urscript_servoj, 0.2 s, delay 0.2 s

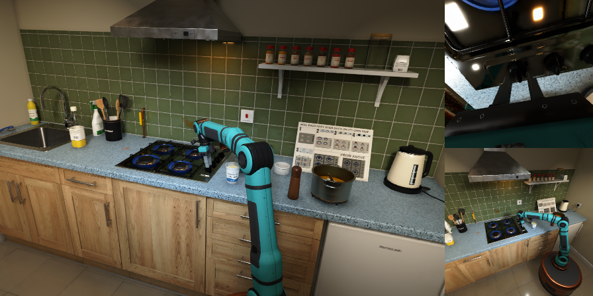R joints -63 12 85 -8 89 134, 407 607 48, 6 -17 -98, 95 33 0, 31. Base. Camera -751 -339 720, 75 55 -36, 60 -80 3
servoj([-1.0946, 0.2164, 1.4896, -0.1311, 1.5549, 2.3432])
rq_move(182)
set_base([0.000, 0.000, 0.0000])

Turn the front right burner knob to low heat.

servoj([-1.0944, 0.2178, 1.5070, -0.1315, 1.5354, 2.3456])
set_base([0.000, 0.000, -0.0001])
